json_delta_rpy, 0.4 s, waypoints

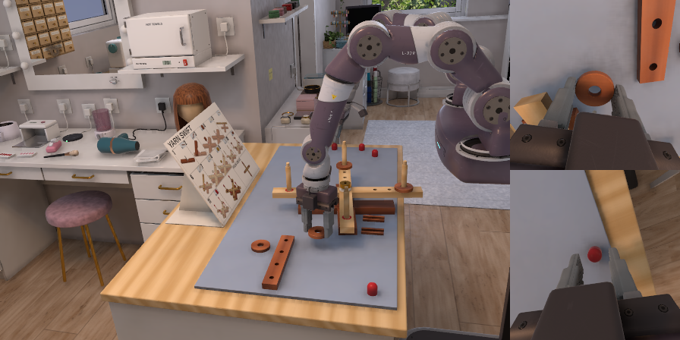R 484 -485 63, 25 -5 -97, -18 -98 1, 37. L 446 214 61, 0 0 -100, 94 -35 0, 50. Base. Camera 269 1273 703, 28 -88 -40, -96 -26 -8

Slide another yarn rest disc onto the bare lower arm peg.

{"right": {"position": {"x": -0.1, "y": -0.1, "z": 0.0}}, "left": {"position": {"x": -27.5, "y": -15.6, "z": 129.4}, "rotation": {"roll": 0.0, "pitch": 0.3, "yaw": -3.7}, "grip": 0.43}, "base": {"forward": 0.0, "left": 0.1, "turn_left": 0.0}}
